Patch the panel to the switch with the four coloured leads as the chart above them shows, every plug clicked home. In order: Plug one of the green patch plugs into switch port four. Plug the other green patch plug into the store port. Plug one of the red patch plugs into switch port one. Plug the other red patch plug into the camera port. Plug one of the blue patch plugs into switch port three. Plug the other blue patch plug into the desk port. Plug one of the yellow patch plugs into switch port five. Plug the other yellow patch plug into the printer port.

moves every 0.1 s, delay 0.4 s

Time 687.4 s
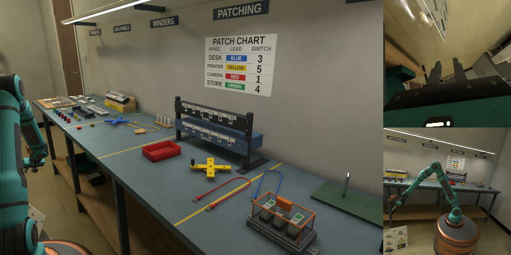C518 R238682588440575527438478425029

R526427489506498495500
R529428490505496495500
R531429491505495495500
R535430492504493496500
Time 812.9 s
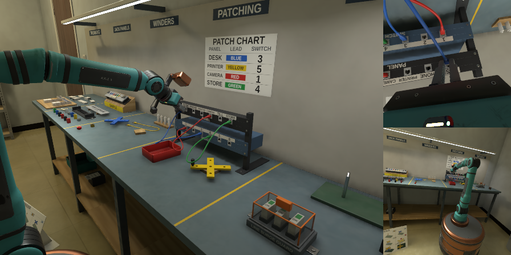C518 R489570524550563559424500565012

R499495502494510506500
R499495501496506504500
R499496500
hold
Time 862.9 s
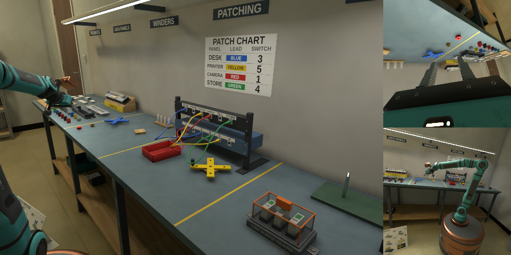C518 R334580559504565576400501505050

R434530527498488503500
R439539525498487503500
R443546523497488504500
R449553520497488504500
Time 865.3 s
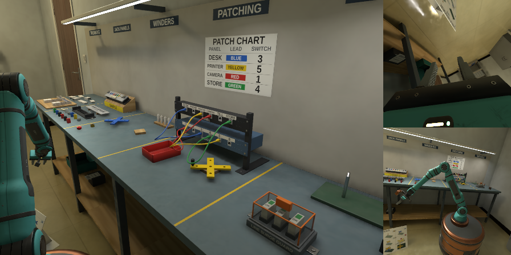C518 R252680591444573539423471443050

R471567508495489505500
R472567508495489505500
R472566508495489505500
R472565508495490505500
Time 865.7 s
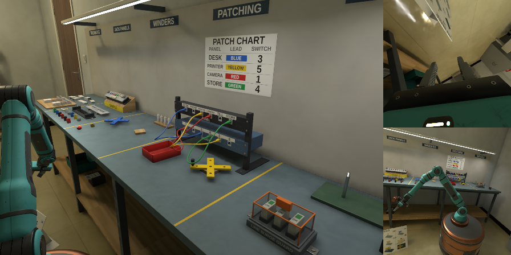C518 R242701594436572528432464436050

R473563509495490505500
R476556507495492505500
R481545506496493504500
R487530503
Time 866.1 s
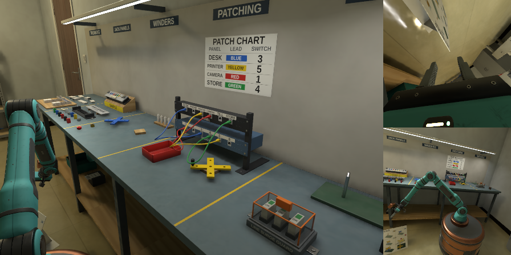C518 R233723597430570516442457431050

R493515502
R497505500500499501500
hold
hold
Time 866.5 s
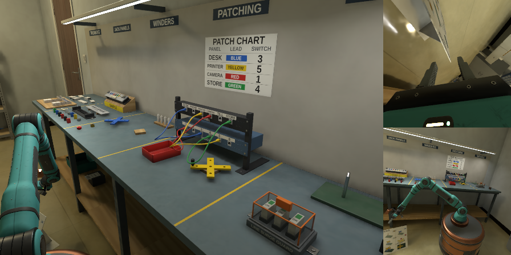C518 R226741599426567505450451429050

hold
R500498500
hold
R501497501
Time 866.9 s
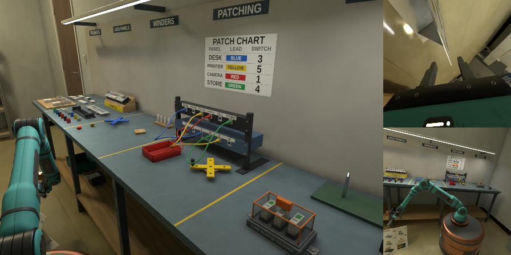C518 R224744600425566504452450428050

hold
hold
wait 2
R498506497
R496513494
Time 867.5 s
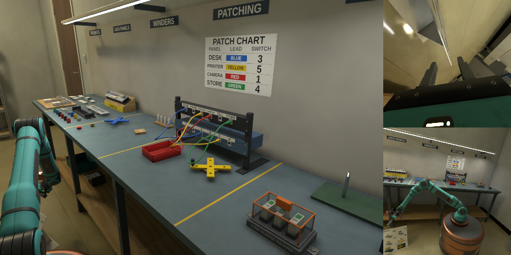C518 R224743600425566504452450428050

R494520491
R494522490
R494521489
R494520489
R494520489
R494520489
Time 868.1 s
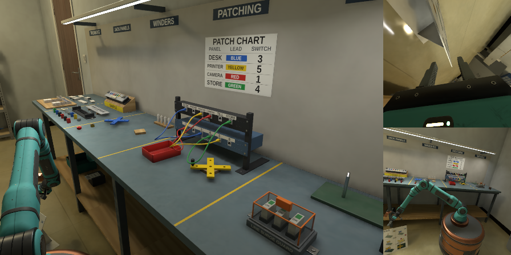C518 R223748598425566504452450428050

R494519489
R494516491
R496511493
hold
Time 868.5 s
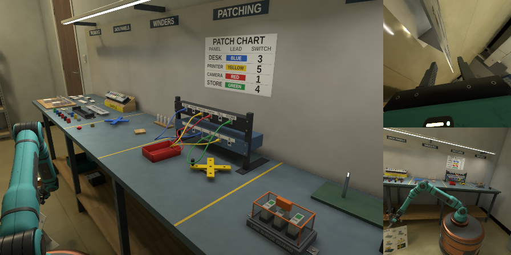C518 R221755595425566504452450428050

hold
R500499499500500500460
R500498500500500500460
R500498500500500500463
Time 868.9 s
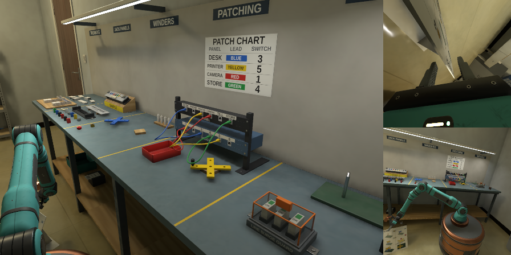C518 R219760592425566504452450428050

hold
hold
hold
R500485499
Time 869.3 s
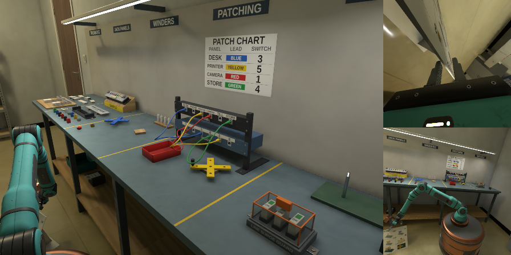C518 R219761592425566504452450428005

R500471499
R500450499
R501435499
R503426498
R504422497
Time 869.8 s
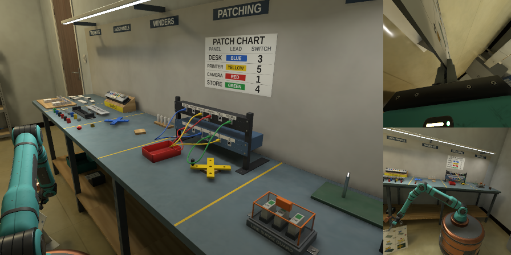C518 R219760592425566504452450428003

R505420497
R505420496
R505420496
R505420495
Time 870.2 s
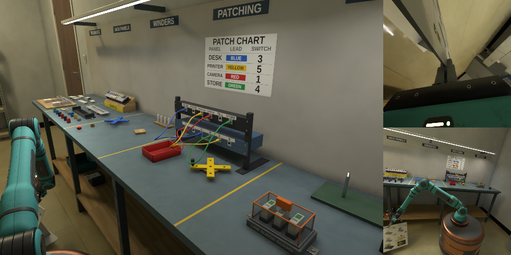C518 R220741592426567504451450428003

R505420495
R505420495
R505420495
R506421495
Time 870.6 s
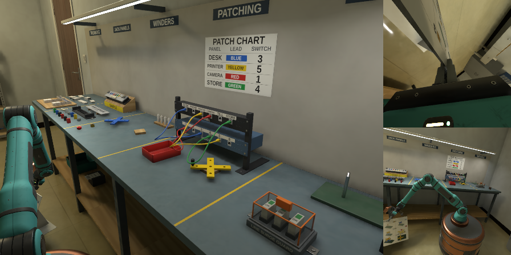C518 R221717591426567504451450428003

R506421496500501501500
R506421496
R505420496
R505420495
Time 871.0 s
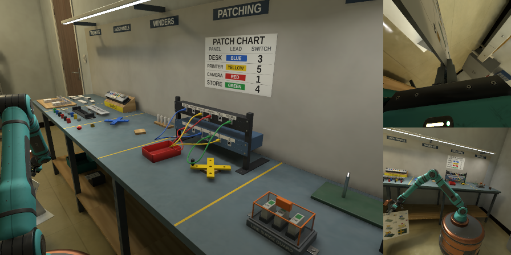C518 R223692589426567504452450428003

R505420495
R506420495
R506420496
R506420495
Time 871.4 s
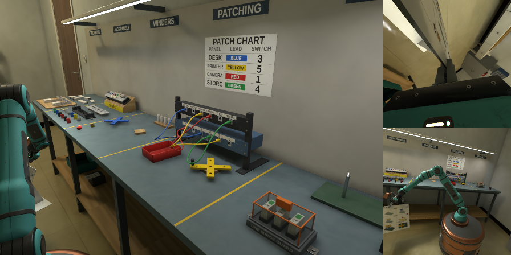C518 R224668588426567504451450429003

R506421495501501501500
R508421494
R511421493
R514422491
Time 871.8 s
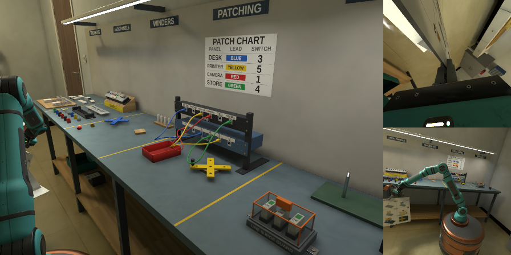C518 R226643587426567504451450429003

R519423489500501501500
R523425486
R528427484500502501500
R532430481
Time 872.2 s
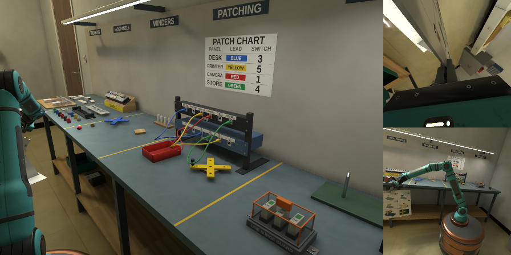C518 R228619585426567505450450429003

R536433480501503501500
R541435478
R544439476500503501500
R548442474
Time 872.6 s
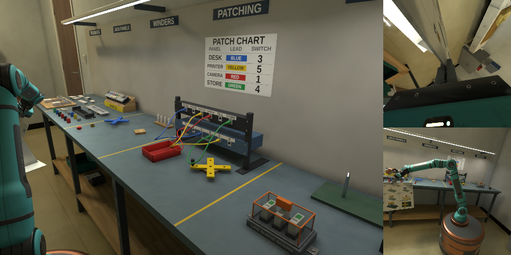C518 R236596581426567506450450429003

R550445474500503501500
R553447473500503501500
R555450474501503501500
R558453475500503501500
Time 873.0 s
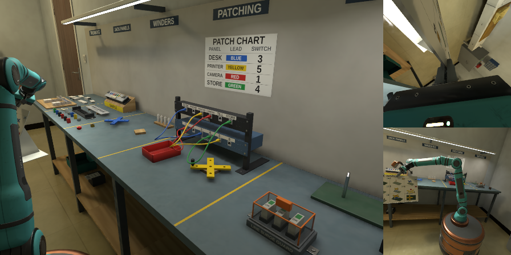C518 R248577574426567508448450431003

R561457478500503501500
R564460481500503500500
R568464484500503500500
R570468488500504500500
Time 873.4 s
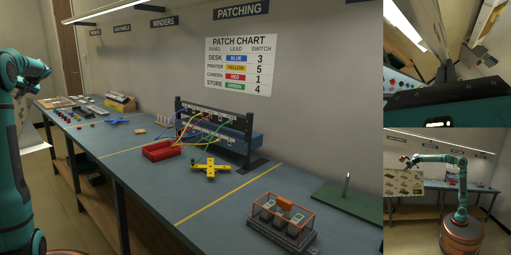C518 R265560566426567510446450432003

R573473492500504501500
R575478495500504501500
R576484499500503501500
R577488502500503501500
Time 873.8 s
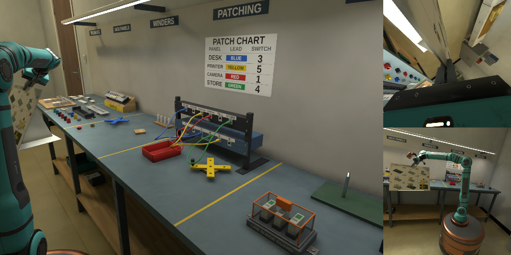C518 R285548560427567512444450434003

R577492505500503501500
R578496507500504500500
R578498509500504500500
R578499510
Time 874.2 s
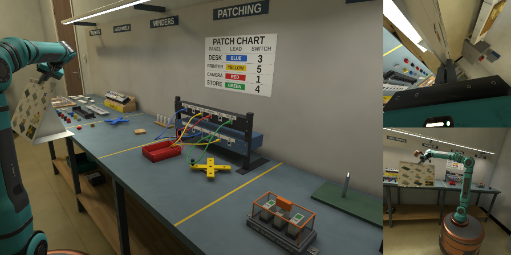C518 R308542559427567515441450436003

R578499510500503501500
R578500511500503501500
R578500511500504501500
R578499510
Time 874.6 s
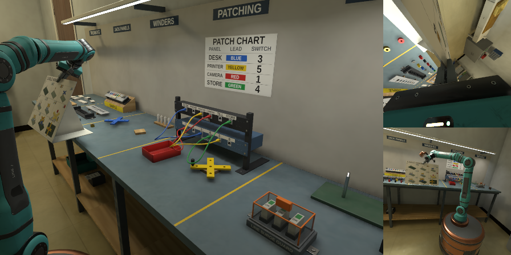C518 R332540561428567518439450438003

R577501510500503500500
R573505510500503500500
R556518508
R535531505500502501500
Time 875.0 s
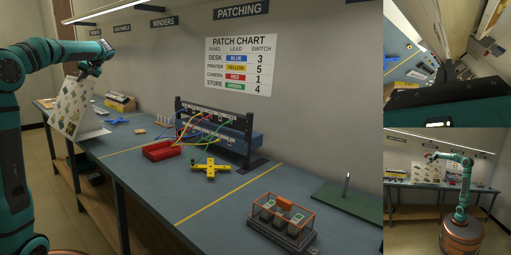C518 R357540564428566520437450440003

R516535502
R506531500
R502523499
R500517499
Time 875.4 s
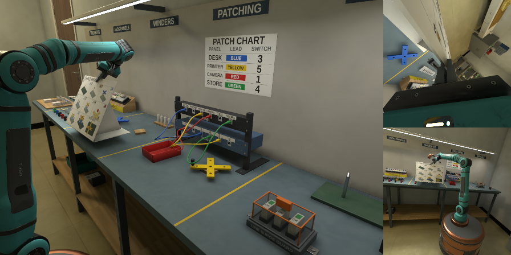C518 R378543567429567523435451442003

R499511499
hold
R499501499
hold
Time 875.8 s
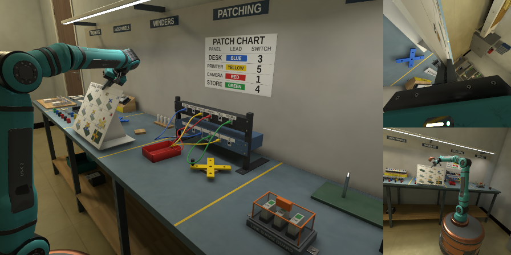C518 R381553568429566523435450442003

hold
hold
hold
hold
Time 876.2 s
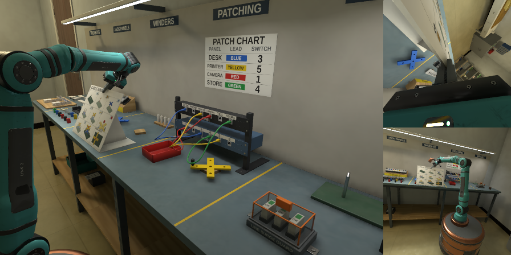C518 R381556568429566523435450443003

R498499498
hold
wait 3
R499499499500500500526
hold
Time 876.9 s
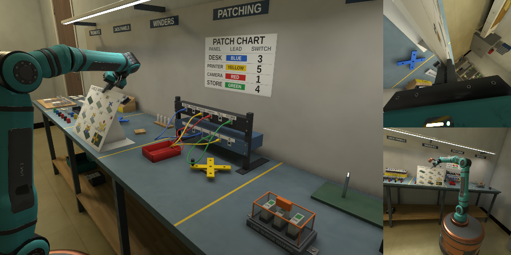C518 R381556567429566523435450443003

hold
hold
R501494501
R505485504
R511472509
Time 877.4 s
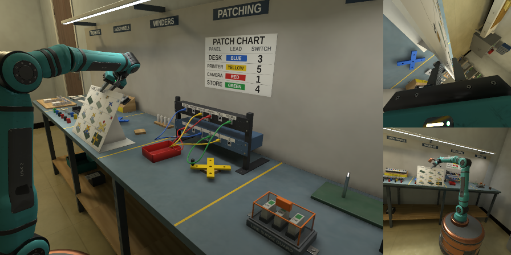C518 R381556567429566523435450443029

R516458514
R517447515500500500537
R513438512
R507435506
R501434501
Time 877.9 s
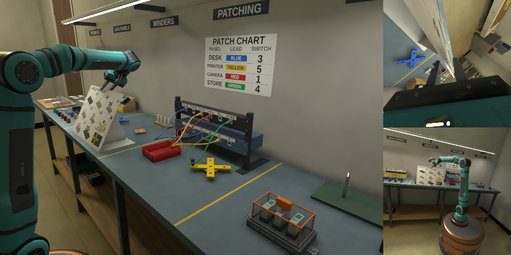C518 R383551569429566523435450443029

R498441498
R497452498
R497467498
R497481498
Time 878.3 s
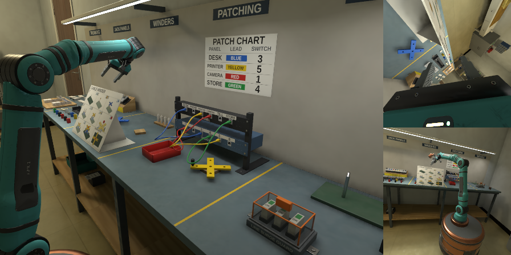C518 R387533573429566523435450443066

hold
hold
hold
hold
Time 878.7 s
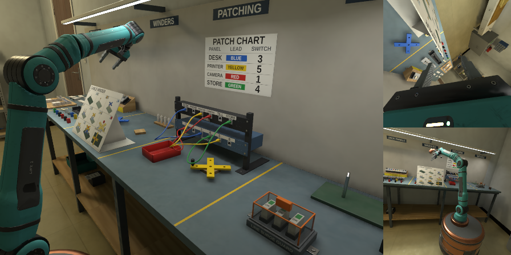C518 R387518573429566523435450443066

hold
hold
R499499499
hold
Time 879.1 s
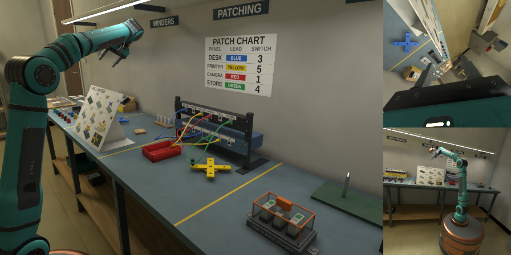C518 R387517573429566523435450443066

hold
hold
hold
hold
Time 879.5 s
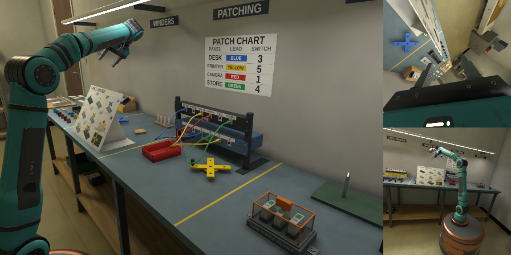C518 R387517573428566523435450443066

hold
hold
hold
hold
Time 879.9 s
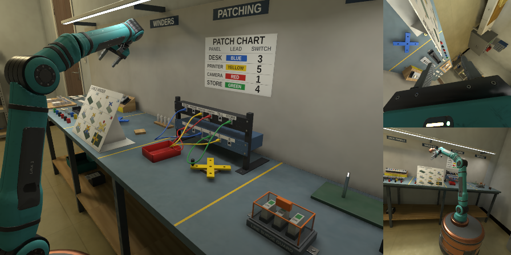C518 R387517573428566523435450443066

done
